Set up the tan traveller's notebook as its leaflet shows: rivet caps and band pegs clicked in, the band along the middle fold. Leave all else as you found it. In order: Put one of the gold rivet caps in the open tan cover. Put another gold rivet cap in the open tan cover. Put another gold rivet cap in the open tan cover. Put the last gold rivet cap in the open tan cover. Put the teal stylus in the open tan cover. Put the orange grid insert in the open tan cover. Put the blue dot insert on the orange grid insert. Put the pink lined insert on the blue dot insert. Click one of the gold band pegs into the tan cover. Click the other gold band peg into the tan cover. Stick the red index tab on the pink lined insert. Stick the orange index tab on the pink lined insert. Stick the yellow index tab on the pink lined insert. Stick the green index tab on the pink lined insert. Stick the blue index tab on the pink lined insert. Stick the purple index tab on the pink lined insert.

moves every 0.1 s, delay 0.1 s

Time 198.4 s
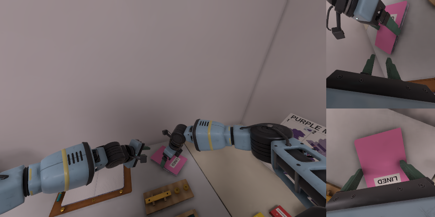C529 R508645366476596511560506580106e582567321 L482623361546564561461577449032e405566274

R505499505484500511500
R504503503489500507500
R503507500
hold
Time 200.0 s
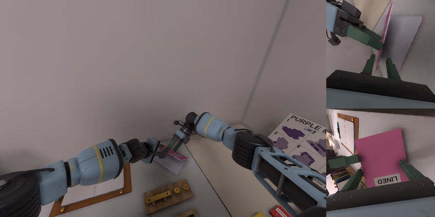C529 R512635371442574467546564562105e570574321 L500627369546564561461577449032e424570281

L501503503
hold
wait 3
L500502501
hold
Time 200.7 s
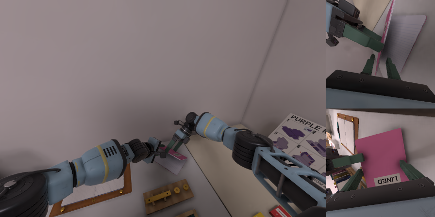C529 R512635371442574467546564562105e570574321 L500628370546564561461577449032e426571281

hold
hold
Le502491503
Le504482505
L501500502e506478506
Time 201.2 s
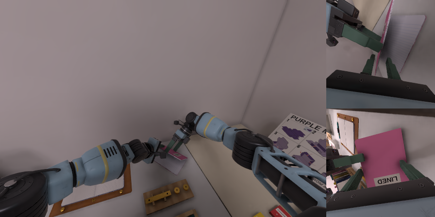C529 R512635371442574467546564562105e570574321 L500629370546564561461577449032e427570281

L501500502e508478506
Le510478505
Le511479504
L500500502e512480503
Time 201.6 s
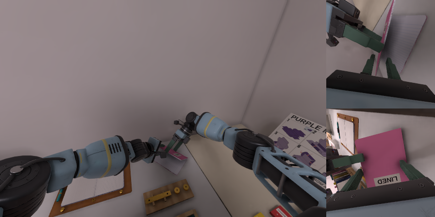C529 R512635371442574467546564562105e570574320 L501628370546564561461577449032e430560284

Le513482502
L500500501500500500500e513484502
Le511487501
hold
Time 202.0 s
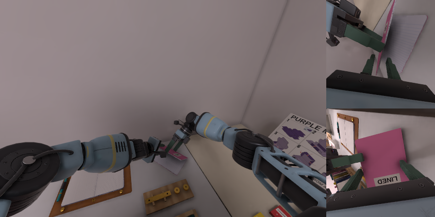C529 R512635371442574467546564562105e570574321 L500628371546564561461577449032e436552285

hold
hold
R500501501500500500500
hold
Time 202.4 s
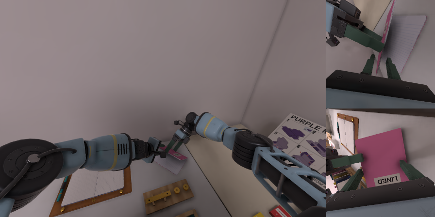C529 R512635371442575467546563562105e570574321 L500629370546564561461577449032e437551285

hold
hold
hold
R500500500500500500500
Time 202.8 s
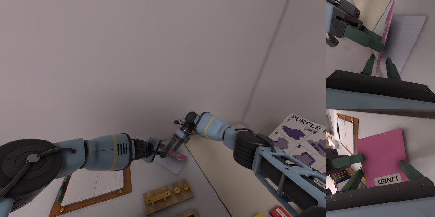C529 R512635371442575467546563562104e570574320 L500628370546564561461577449032e437551285

hold
hold
hold
R500500500500500500507 L500501500500500500467
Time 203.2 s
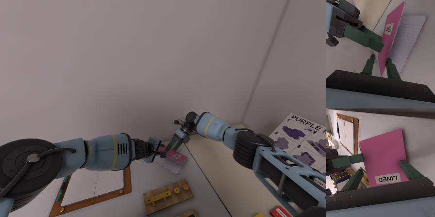C529 R512634371442575467546563562104e571574320 L500629370546564561461577449032e437551285

hold
R500501500
hold
hold
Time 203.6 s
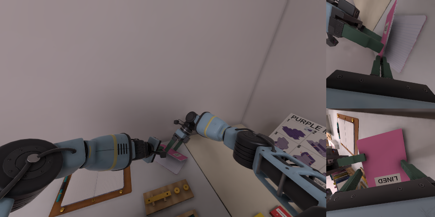C529 R512634371442575467546563562110e571574320 L500629370546564561461577449003e437551285

hold
R501499500499500500500
R505495500498500500500
R510489503 L499500498
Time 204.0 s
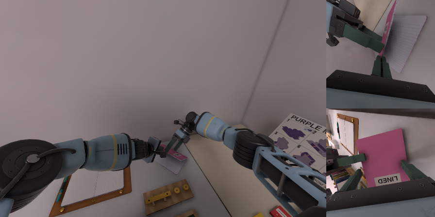C529 R512634371442575467546563562110e570574320 L500629370546564562462577449002e437551285

R516480509 L496497494
R519475514502500499500 L493488490
R514477515507500495500 L492473489
R508481515510500492500 L493460490
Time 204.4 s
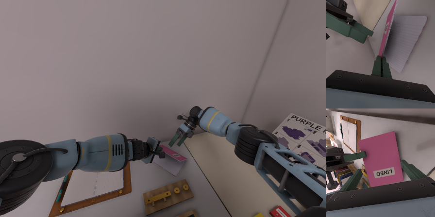C529 R519625376443576468548562563110e574568321 L498624367545564561461576449002e428548283

R504483516512500491500 L497453495e490462495
R503480515511500491500 L499451500e492467494
R502470508506500495500 L501451501e488479494
R501460502 L496455498499498498500e482484492
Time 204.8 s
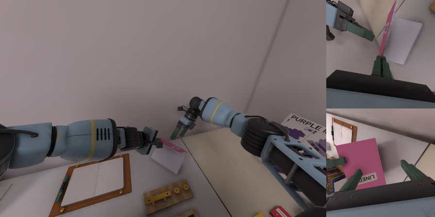C529 R520616382454587481554544572110e577560322 L497604365545565561461576449002e422534281

R500456499 L482470488494495494500e473485488
R499460499 L469482479490492491500e464485483
R499478500 L463488474489490489500e460488480
L463489474489489489500e461490478
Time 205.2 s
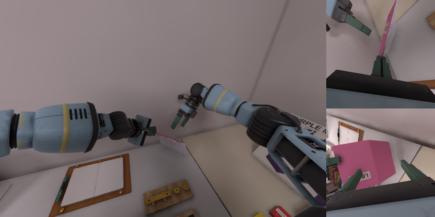C529 R521599382454587482554544572110e578553322 L489592360546566559470574440002e413529276

L464488475488489490500e464492477
L465489475488489491500e464494474
L466489476488489490500e468496475
L470491480488489490500
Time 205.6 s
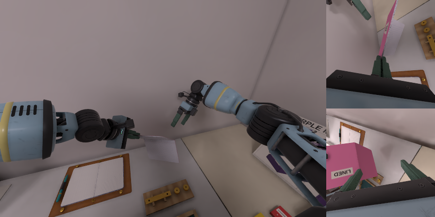C529 R521598382454587482554544572110e578552322 L471586347547570555495564423002e393524263

L474493486488489491500
L480495492489489492500
L485498496489488492500
L487499499488488491500
